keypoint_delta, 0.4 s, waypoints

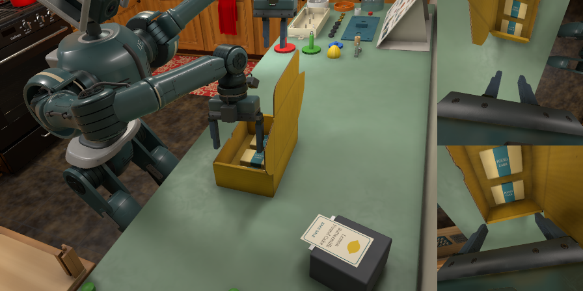R -21 544 706, -2 98 -22, 93 -7 -37, 101. L 107 424 1007, -7 98 -16, -91 0 41, 35. Base. Camera 675, -8 61 79, 99 12 0

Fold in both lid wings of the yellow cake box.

R452409421587506523494501587 L559488438490493473490493474 B500500500
